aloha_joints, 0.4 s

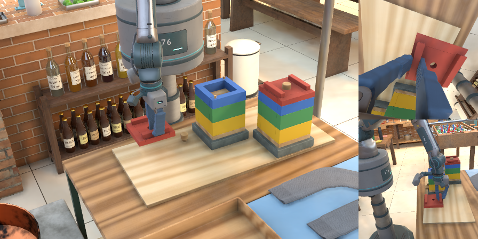R joints 14 60 96 0 24 -117, 580 -134 111, 0 0 -100, -98 -22 0, 15. Torso joints 373. Camera 1784 -288 879, -84 16 -52, 22 97 -5
[0.241, 1.049, 1.669, 0.007, 0.418, -2.036, 0.17, 0.373]

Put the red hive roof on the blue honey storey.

[0.220, 0.826, 1.752, 0.001, 0.563, -1.919, 0.00, 0.373]
